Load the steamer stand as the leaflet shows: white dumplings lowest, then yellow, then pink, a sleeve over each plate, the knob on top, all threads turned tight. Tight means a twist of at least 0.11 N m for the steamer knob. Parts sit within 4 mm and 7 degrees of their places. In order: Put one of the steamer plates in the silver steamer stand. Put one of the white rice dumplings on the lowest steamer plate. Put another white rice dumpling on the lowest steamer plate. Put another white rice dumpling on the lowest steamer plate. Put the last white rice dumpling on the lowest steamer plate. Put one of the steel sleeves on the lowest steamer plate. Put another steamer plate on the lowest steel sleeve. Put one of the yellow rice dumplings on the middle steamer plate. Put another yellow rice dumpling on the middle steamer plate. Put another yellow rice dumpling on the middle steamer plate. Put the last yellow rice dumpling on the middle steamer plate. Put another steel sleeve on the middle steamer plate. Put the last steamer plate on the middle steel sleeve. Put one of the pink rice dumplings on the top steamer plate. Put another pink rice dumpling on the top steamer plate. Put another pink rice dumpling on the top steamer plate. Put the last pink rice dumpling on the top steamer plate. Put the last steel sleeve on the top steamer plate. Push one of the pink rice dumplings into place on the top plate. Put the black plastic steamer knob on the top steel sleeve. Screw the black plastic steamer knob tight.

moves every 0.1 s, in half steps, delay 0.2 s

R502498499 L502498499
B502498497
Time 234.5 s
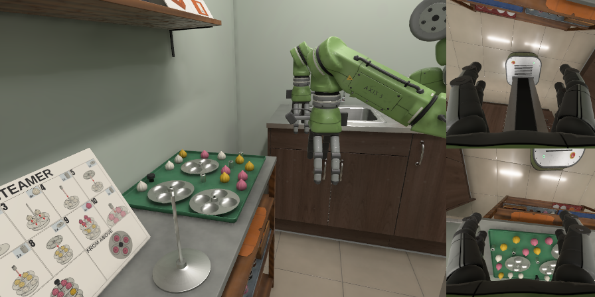C520 R570568505500600500482500402126t518426647i518574647m482574647r482426647e630533465 L559568409500600500518500598126t518574647i518426647m482426647r482574647e616534366

B508494489
L500500500 B517487479
B525480469
B532474460
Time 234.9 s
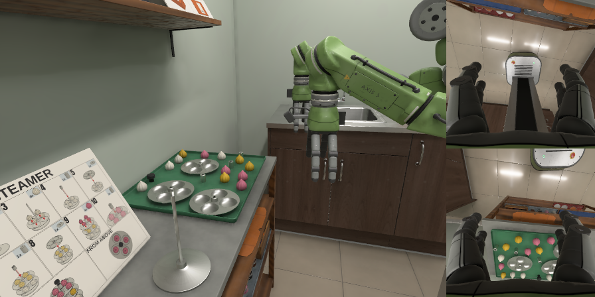C520 R572567510500600501479500402126t518426647i518574647m482574647r482426647e629533469 L557568414499600501521499598126t518574647i518426647m482426647r482574647e612534371

B538469451
B543465445
B547461439
B549459436
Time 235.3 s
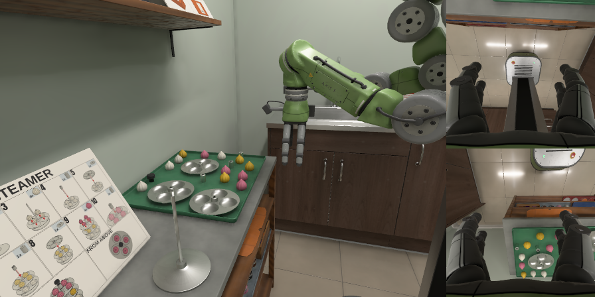C520 R574568538500600500465500406126t518426647i518574647m482574647r482426647e625533489 L545568446500600500535500594126t518574647i518426647m482426647r482574647e595534393

B550457434
B550457434
B549458436
B547461439
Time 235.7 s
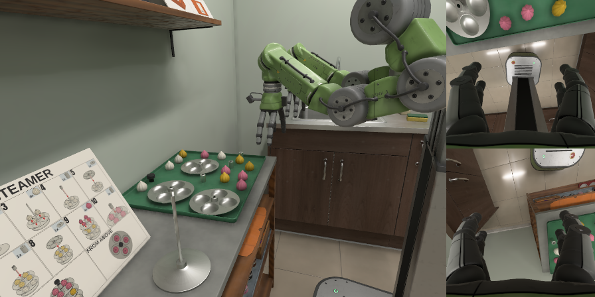C520 R587568580500600500445500416126t518426647i518574647m482574647r482426647e626533516 L538568496500600500555500584126t518574647i518426647m482426647r482574647e577534429

B543464443
B538468450
R501496493 B532474459
B526480467
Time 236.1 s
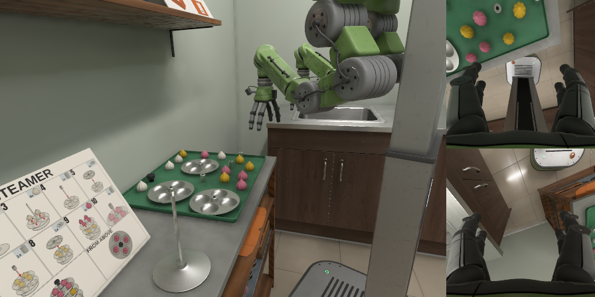C520 R601569605500600499433500426126t518426647i518574647m482574647r482426647e631533539 L541569530500600500567500574126t518574647i518426647m482426647r482574647e567533462

B518486477
B510492487
hold
hold
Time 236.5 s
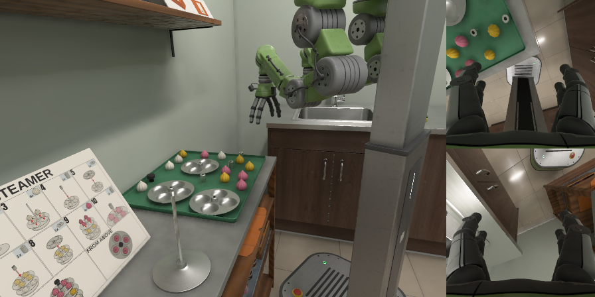C520 R610568617500600500428500431126t518426647i518574647m482574647r482426647e634533548 L544568546500600500572500569126t518574647i518426647m482426647r482574647e565534476

hold
hold
hold
hold
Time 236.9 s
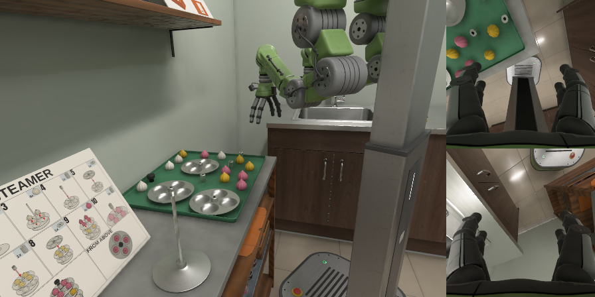C520 R609568616500600500428500431126t518426647i518574647m482574647r482426647e634533549 L544568545500600500572500569126t518574647i518426647m482426647r482574647e565534476

hold
hold
L502498494
hold
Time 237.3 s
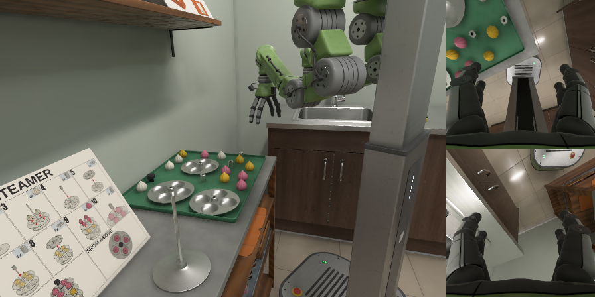C520 R609568617500600500428500431126t518426647i518574647m482574647r482426647e634533549 L543568546500600500572500569126t518574647i518426647m482426647r482574647e565534477

E507501
E528505
E560510
E593516
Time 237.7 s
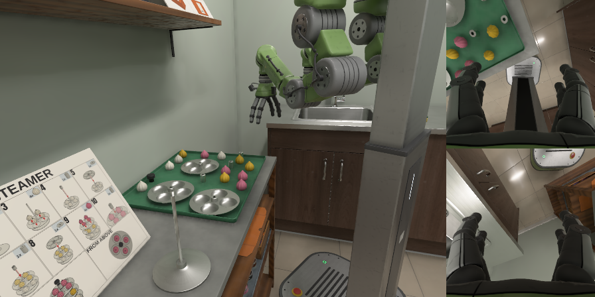C520 R609568616500600500428500431126t518426647i518574647m482574647r482426647e634533549 L543568545500600500572500569126t518574647i518426647m482426647r482574647e565534477

E615520
L500498497 E621521
E609518
E581514
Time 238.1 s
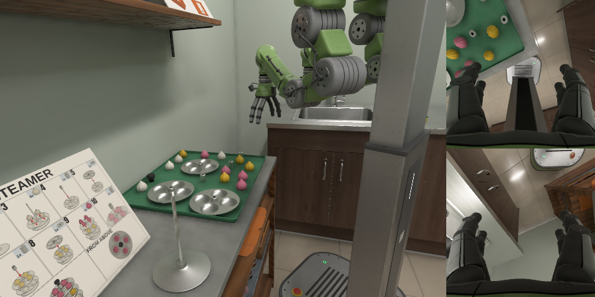C520 R609568616500600500428500431126t518426647i518574647m482574647r482426647e634533549 L543568545500600500572500569126t518574647i518426647m482426647r482574647e565534477

hold
hold
hold
hold
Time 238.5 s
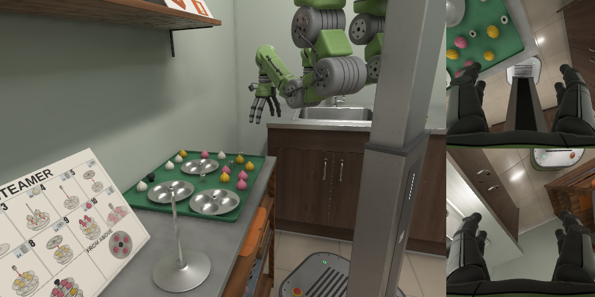C520 R609568616500600500428500431126t518426647i518574647m482574647r482426647e634533549 L543568545500600500572500569126t518574647i518426647m482426647r482574647e565534477

hold
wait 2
L490502482500498500500t500495500i500505500m500505500r500495500
L476504464502494500500t500490500i500510500m500510500r500490500
L453514456500474500500t500488500i500512500m500512500r500488500
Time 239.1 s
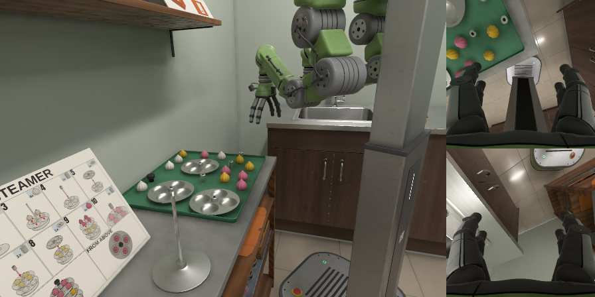C520 R609568617500600500428500431126t518426647i518574647m482574647r482426647e634533549 L542569544500600500572500570126t518573647i518427647m482427647r482573647e565534476

L431528459498452500500t500490500i500511500m500511500r500489500
L411538463500432500500t500493500i500511500m500511500r500489500
L401542463500418500500t500495500i500511500m500511500r500489500e481530506
L402538458498412500500t500495500i500511500m500511500r500489500e480514504
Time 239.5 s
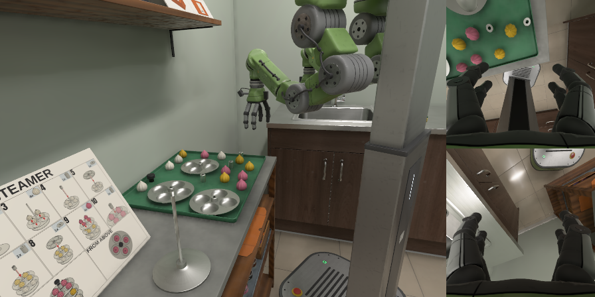C520 R609568616500600500428500431126t518426647i518574647m482574647r482426647e634533549 L528574536501600501545499589102t518559647i518441647m482441647r482559647e563539473

L411532453498412500500t500494500i500511500m500511500r500489500e482504500
L422522444500414500500t500493500i500511500m500511500r500489500e485502495
L430516435500412500500t500492500i500511500m500511500r500489500e488502490
L434510427500410500500t500491500i500512500m500512500r500488500e489504488
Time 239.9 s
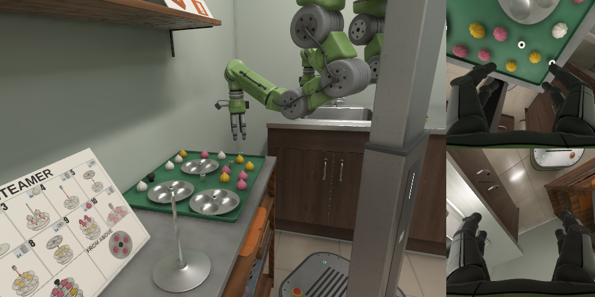C520 R609568617500600500428500431126t518426647i518574647m482574647r482426647e634533549 L508582526502600500480500598082t518552647i518455647m482455647r482545647e559541473

L440504424500410500500t500491500i500512500m500512500r500488500e491506487
L445500419500412500500t500491500i500512500m500512500r500488500e493502487
L451498416502412500500t500491500i500507500m500507500r500490500
L456496413502410500500t500488500i500506500m500506500r500494500e495502485
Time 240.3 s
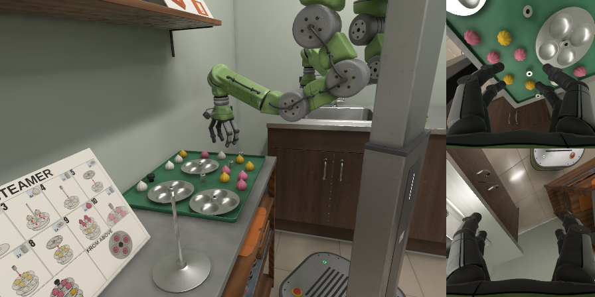C520 R609568616500600500428500431126t518426647i518574647m482574647r482426647e634533549 L493583507502600503417500556055t518540647i518470647m482470647r482530647e557542470

L462492412502410500500t500488500i500504500m500504500r500496500e495498485
L467490409504412499500t500497499i500506498m500506498r500494498e497498484
L469486406504412501500t500486496i500523493m500523493r500478493e497498484
L473484405502410502500t500496500i500501500m500501500r500501500
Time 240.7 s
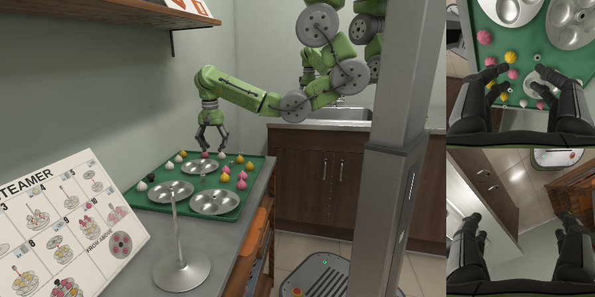C520 R609568616500600500428500431126t518426647i518574647m482574647r482426647e634533549 L485582490500600507400500500039t518529647i518474647m482474647r482525647e556542467

L479482406502410502500t500489498i500511497m500511497r500489497
L481480404502410502500t500502502i500489503m500489503r500511503e495500487
L483480404502412502500e495496487
L487480403501412504500e493496487
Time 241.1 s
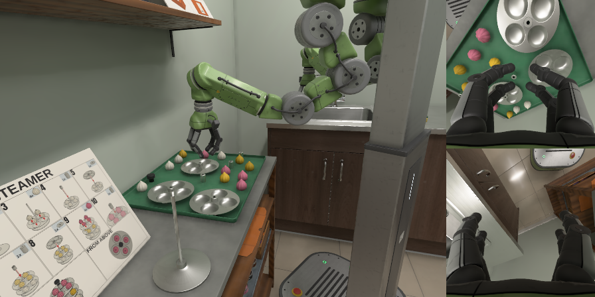C520 R609568616500600500428500431126t518426647i518574647m482574647r482426647e634533549 L480578469494599508423501436020t518521645i518484644m482484644r482515644e556543464

L489478402501412504500e493496485
L491476402501410504500t500501500
L492476402499410504500
L492476402497410505500e478496482
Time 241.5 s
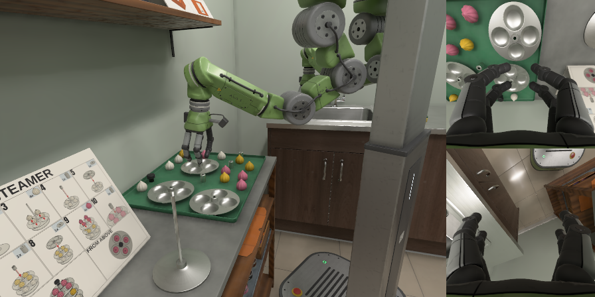C520 R609568616500600500428500431126t518426647i518574647m482574647r482426647e634533549 L476573445487599503489501401033t518525647i518475646m482475646r482524646e554542460

L492476402497410505500e477492478
L492476402497412505500e469490476
L493476404497412505500e464486473
L493474404498410502500e459480467
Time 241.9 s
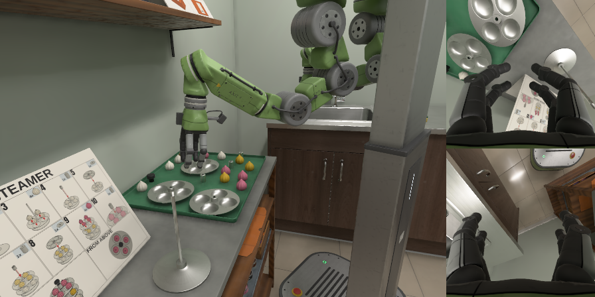C520 R609568616500600500428500431126t518426647i518574647m482574647r482426647e634533549 L474568422486599491555501416034t518525647i518475646m482475646r482525646e548541455

L492476402498412500500
L494478407498418500500
L496480419500428500500
L497486444500448500500
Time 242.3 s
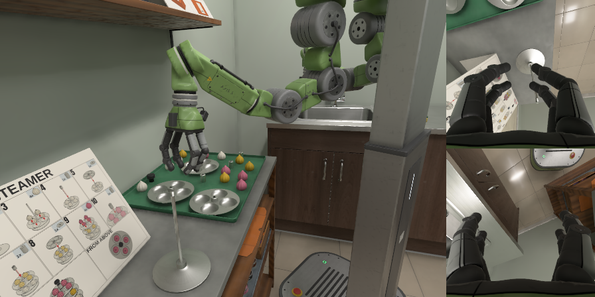C520 R609568616500600500428500431126t518426647i518574647m482574647r482426647e634533549 L473563402494598484594500466034t518525647i518475646m482475646r482525646e538536447

L500492467500470500500
L504496487500488500500
hold
hold
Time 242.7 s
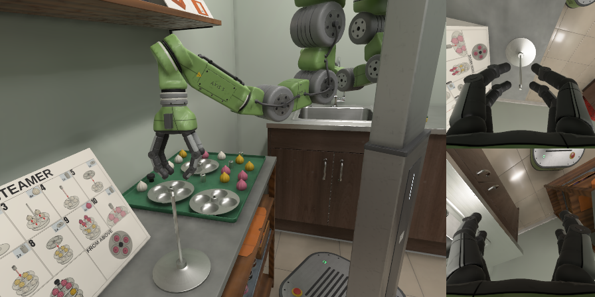C520 R609568616500600500428500431126t518426647i518574647m482574647r482426647e634533549 L472562395498599484599500486034t518525647i518475646m482475646r482525646e533533441

hold
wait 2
L502498500
hold
hold
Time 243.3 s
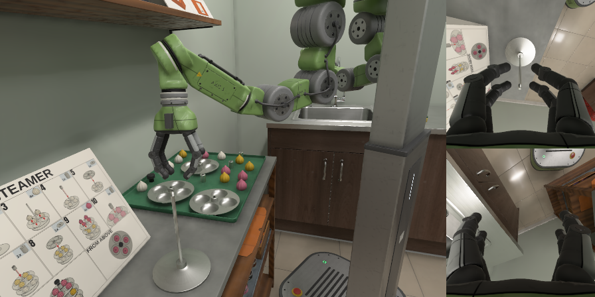C520 R609568616500600500428500431126t518426647i518574647m482574647r482426647e634533549 L472562395498599483599500486034t518525647i518475646m482475646r482525646e533533442

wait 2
L504496499
Le512478508
Le512478508
Le512478508
Le512478508
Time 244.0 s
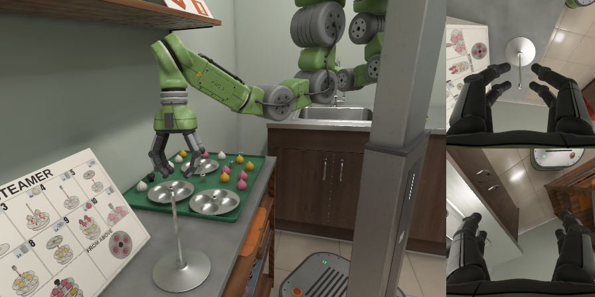C520 R609568616500600500428500431126t518426647i518574647m482574647r482426647e634533549 L472561395498599483599500486034t518525647i518475646m482475646r482525646e533533442

Le512478508
Le512478508
L505500503
L508510519498500500500
L514524540494500501500e527524533
L520542567486502503500e550534555
L524554587480502504500
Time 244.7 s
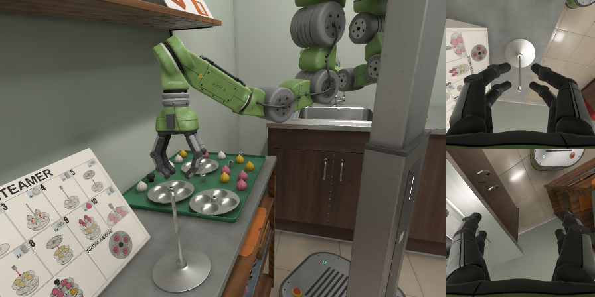C520 R609568616500600500428500431126t518426647i518574647m482574647r482426647e634533549 L474565401497598480599500485034t518525647i518475646m482475646r482525646e536536445

L528560598478502504500
L531562602476502503500
L530562600474504503500
L528564598476504505500
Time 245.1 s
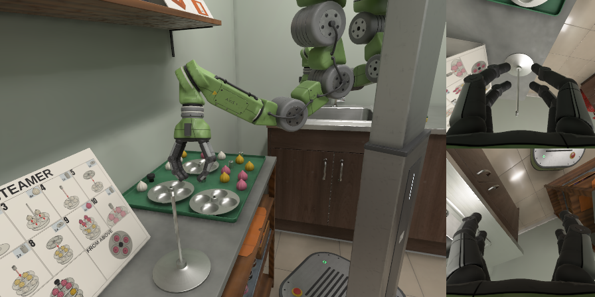C520 R609568616500600500428500431126t518426647i518574647m482574647r482426647e634533549 L479577420494594465599500484034t518525647i518475646m482475646r482525646e551548459

L528564598476502505500
L528564596476502505500
L523564585480502504500
L520560569484502503500
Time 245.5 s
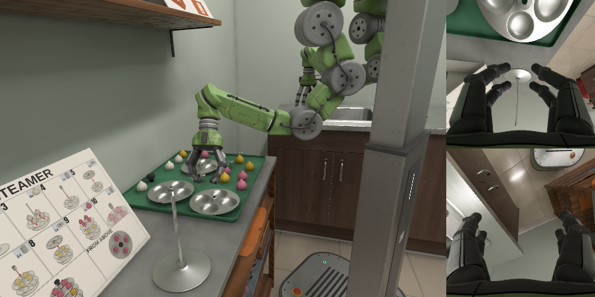C520 R609568616500600500428500431126t518426647i518574647m482574647r482426647e634533549 L485591441490585448598500481034t518525647i518475646m482475646r482525646e565556464

L513546542492502502500
L506530517498502500500
L503514504
L502504500
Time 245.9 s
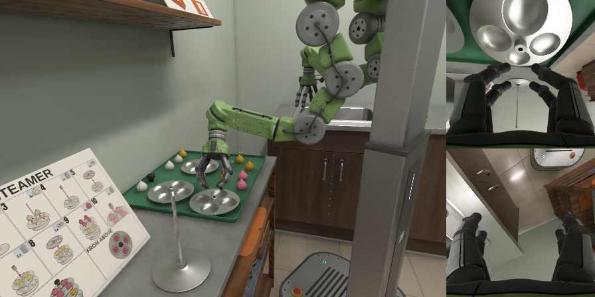C520 R609568616500600500428500431126t518426647i518574647m482574647r482426647e634533549 L487601452488579441598500480034t518525647i518475646m482475646r482525646e567559464

hold
hold
hold
hold
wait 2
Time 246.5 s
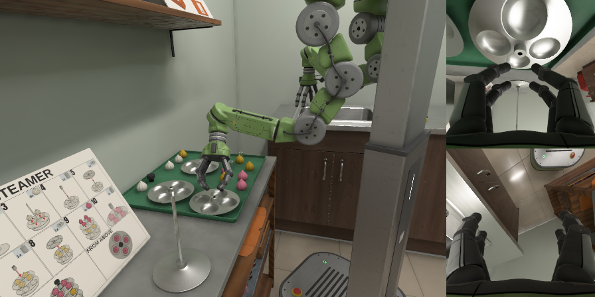C520 R609568616500600500428500431126t518426647i518574647m482574647r482426647e634533549 L487602452488580441598500479034t518525647i518475646m482475646r482525646e568559464

hold
L499500496
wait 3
L502520498
L502538498
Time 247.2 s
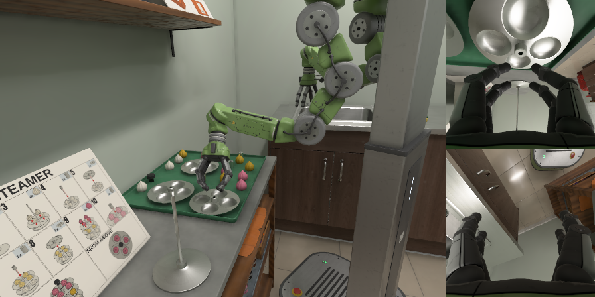C520 R609568616500600500428500431126t518426647i518574647m482574647r482426647e634533549 L487602452488580441598500480034t518525647i518475646m482475646r482525646e567559464

L500540500
L500532500
L502516498
hold
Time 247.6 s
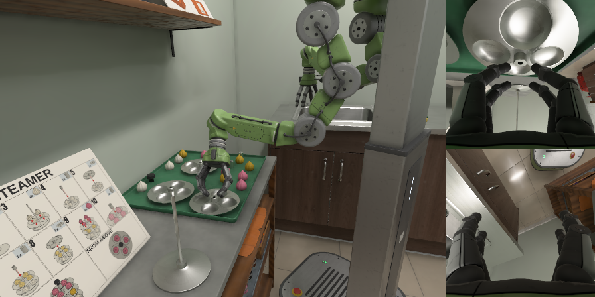C520 R609568616500600500428500431126t518426647i518574647m482574647r482426647e634533549 L487610452488580441598500480034t518525647i518475646m482475646r482525646e567561464

L502498500
hold
hold
hold
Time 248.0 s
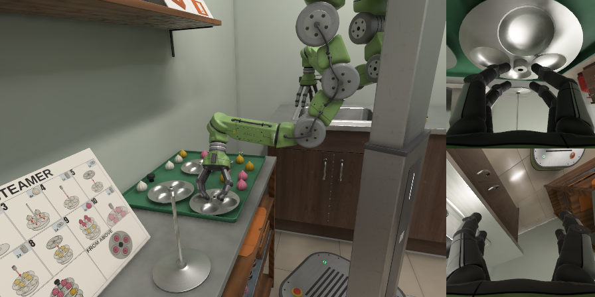C520 R609568616500600500428500431126t518426647i518574647m482574647r482426647e634533549 L487610452488580441598500480034t518525647i518475646m482475646r482525646e568561464

hold
Lt500494500i500505500m500505500r500495500
L502500498t500489500i500511500m500511500r500489500
Lt500496499i500505499m500505499r500495499
Lt500491497i500513496m500513496r500487496
Lt500496498i500508497m500506498r500495498
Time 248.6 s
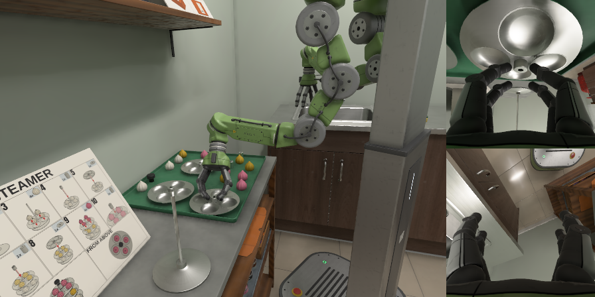C520 R609568616500600500428500431126t518426647i518574647m482574647r482426647e634533549 L487610451488580441598500479023t518519647i518480647m482481647r482519646e568561464

hold
L502486500t500494498i500508498m500501500r500499500
L502464500t500493498i500510497m500503499r500497499
L499442496500498500500t500492498i500510497m500504499r500495499
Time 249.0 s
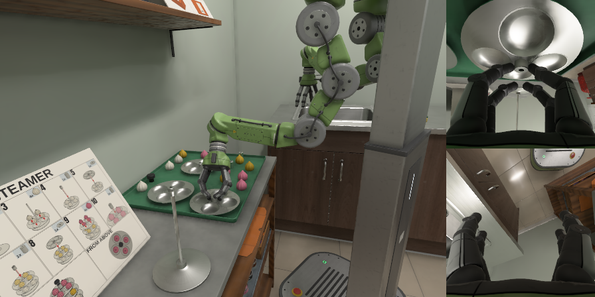C520 R609568616500600500428500431126t518426647i518574647m482574647r482426647e634533549 L487610452488580441598500480021t518518646i518482646m482488644r482512644e568561464

L498424490t500491497i500512496m500505498r500495498
L492416471500494500500t500489496i500513495m500505498r500494498
L481414445500488500500t500488496i500515495m500506498r500494498
L477414425500484500500i500517494m500506498r500494498
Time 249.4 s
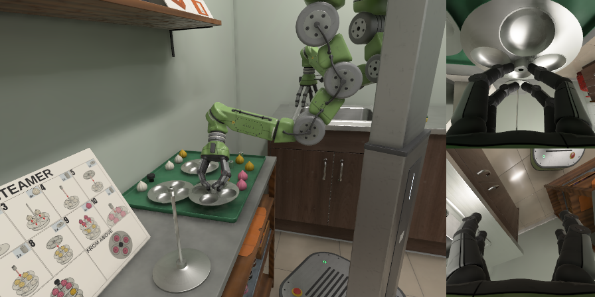C520 R609568616500600500428500431126t518426647i518574647m482574647r482426647e634533549 L487597450488580441598500480019t518518646i518483646m482492643r482508643e566558464

L477416415498484500500t500487495i500518493m500507497r500494497
L478416409498484500500t500486495i500520493m500508497r500493497
L480418408498486500500t500485494i500521492m500508496r500492496
L481418406498486500500i500522491m500509495r500491495
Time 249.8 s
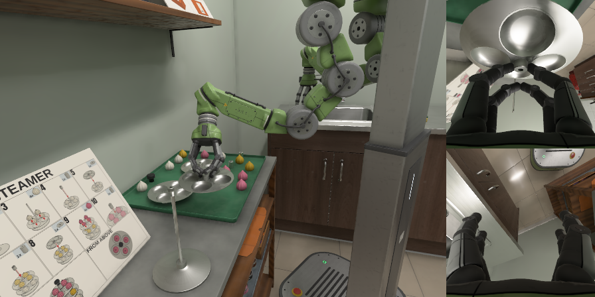C520 R609568616500600500428500431126t518426647i518574647m482574647r482426647e634533549 L482578434495580440600500492019t518517647i518483646m482494643r482506642e556552464

L481420406500486500500t500484493i500523490m500510495r500489495
L481424404500486500500t500483492i500524489m500511494r500488494
L482434402498486500500t500482492i500525489m500512494r500487494
L481448396498486500500t500481492i500527488m500514493r500486493
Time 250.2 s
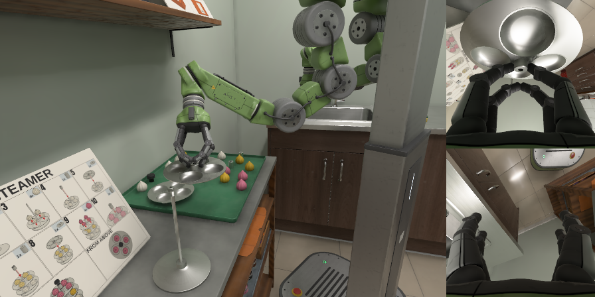C520 R609568616500600500428500431126t518426647i518574647m482574647r482426647e634533549 L477559410502580441600500504018t518517646i518483646m482494642r482506642e543544459

L478466388498488500500t500481491i500528486m500515492r500485492
L479488396498488500500
L485508415498490502500t500479490i500530485m500517491r500483491
L491520443498494502500t500478489i500531484m500518490r500482490
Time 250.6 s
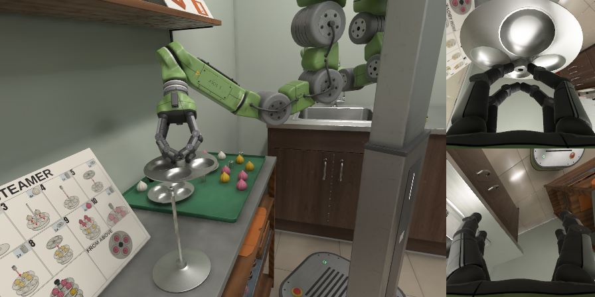C520 R609568616500600500428500431126t518426647i518574647m482574647r482426647e634533549 L473552389508580441599499513018t519516646i518483646m482495642r482505642e530538448

L497524474
L499520496
hold
hold
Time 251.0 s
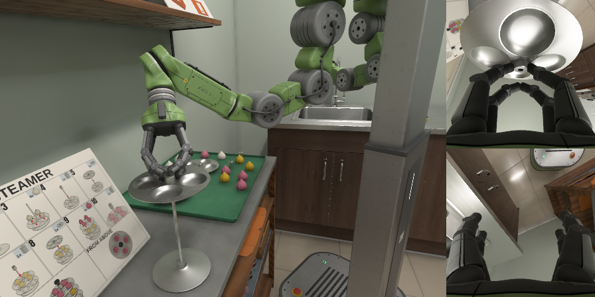C520 R609568616500600500428500431126t518426647i518574647m482574647r482426647e634533549 L471557379511580441598500517018t519516646i518483646m482495642r482505642e528539445

hold
hold
hold
hold
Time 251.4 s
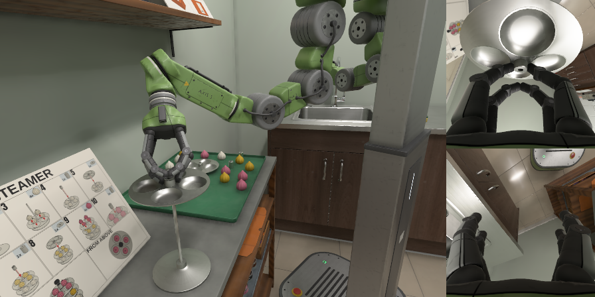C520 R609568616500600500428500431126t518426647i518574647m482574647r482426647e634533549 L470557379510580440599500517018t519516646i518483646m482495642r482505642e528540445

L504498501
Le506480501
Le504480501
Le502486500
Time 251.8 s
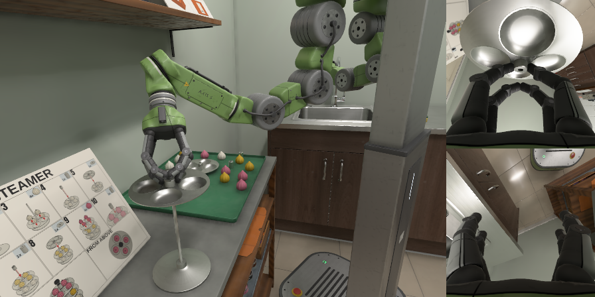C520 R609568616500600500428500431126t518426647i518574647m482574647r482426647e634533549 L470557379510580441599500517018t519516646i518483646m482495642r482505642e528539445

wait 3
L504496501
hold
Re500502500 L504496501e502490502
hold
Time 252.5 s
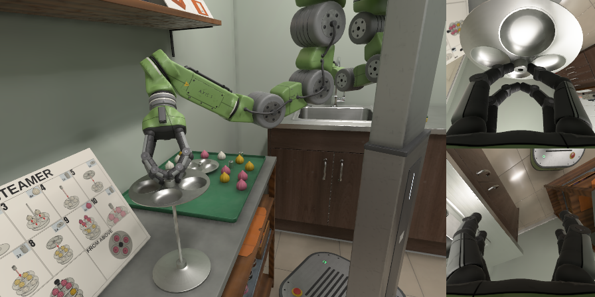C520 R609568616500600500428500431126t518426647i518574647m482574647r482426647e634533549 L470557379510580440599500517018t519516646i518483646m482495642r482505642e528539445

hold
hold
L504500499
L504502499
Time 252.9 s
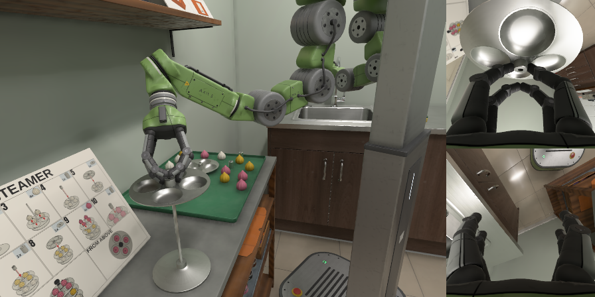C520 R609568616500600500428500431126t518426647i518574647m482574647r482426647e634533549 L470557379510580441599500517018t519516646i518483646m482495642r482505642e529537445

L504506501
L504508501502500500500i500532483m500519489
L504508501
L504508499
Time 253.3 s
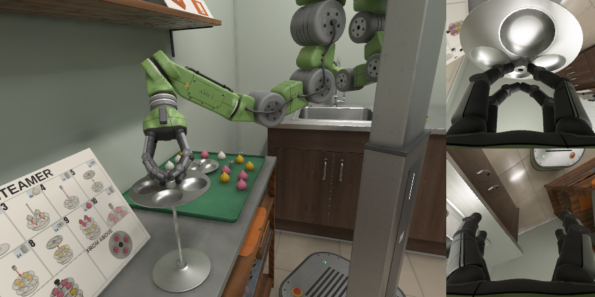C520 R609568616500600500428500431126t518426647i518574647m482574647r482426647e634533549 L471558379510580441599500517018t519516646i518483646m482495642r482505642e529538446

L504510499
L504508499
L502504500
hold
